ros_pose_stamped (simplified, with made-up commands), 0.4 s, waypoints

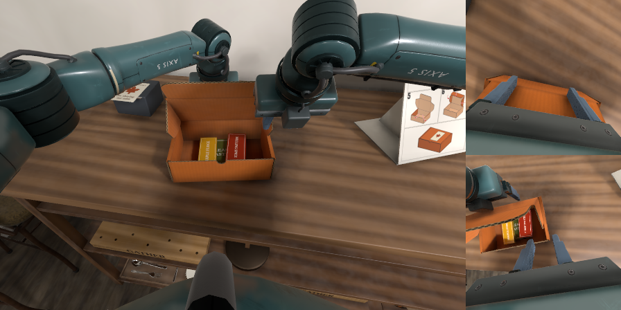R 453 -116 183, 49 -1 -87, -2 -100 0, 36. L 624 3 91, 27 -1 -96, -2 -100 1, 100. Base. Head -4 45. Camera 110 -6 444, 71 -5 -71, -7 -100 0
right_pose: {position: {x: 0.4525, y: -0.1158, z: 0.1832}, orientation: {x: 0.967, y: -0.009, z: 0.256, w: 0.002}}
right_gripper: {position: 0.0357}
left_pose: {position: {x: 0.6245, y: 0.0028, z: 0.0914}, orientation: {x: 0.991, y: -0.009, z: 0.136, w: 0.004}}
left_gripper: {position: 0.1003}
base: {forward: 0.0000, left: 0.0000, turn_left: 0.000}
head: {pan: -0.068, tilt: 0.786}

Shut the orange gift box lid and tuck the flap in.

right_pose: {position: {x: 0.4129, y: -0.0643, z: 0.2028}, orientation: {x: 0.999, y: -0.014, z: 0.046, w: 0.000}}
left_pose: {position: {x: 0.6363, y: 0.0031, z: 0.0531}, orientation: {x: 0.985, y: -0.007, z: 0.175, w: 0.006}}
base: {forward: 0.0001, left: 0.0000, turn_left: 0.000}
head: {pan: -0.074, tilt: 0.785}
